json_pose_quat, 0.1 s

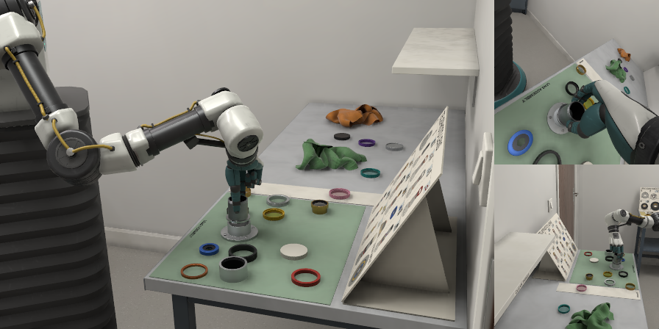R 442 -324 79, -3 0 -100, 31 95 -1, 37, tips 15 20 124, 24 72 125, 6 73 125, -10 43 56, -22 42 51. Base. Camera 159 -1483 604, 24 91 -34, 96 -27 -3
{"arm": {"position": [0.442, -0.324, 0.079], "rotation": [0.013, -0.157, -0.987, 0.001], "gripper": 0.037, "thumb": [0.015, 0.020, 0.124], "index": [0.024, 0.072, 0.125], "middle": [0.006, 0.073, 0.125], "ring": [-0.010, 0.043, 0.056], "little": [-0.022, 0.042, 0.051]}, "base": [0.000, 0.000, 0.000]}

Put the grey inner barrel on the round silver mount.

{"arm": {"position": [0.443, -0.324, 0.076], "gripper": 0.022, "thumb": [0.017, 0.041, 0.119], "index": [0.022, 0.062, 0.123], "middle": [0.006, 0.063, 0.122], "ring": [-0.010, 0.042, 0.056], "little": [-0.021, 0.041, 0.051]}}
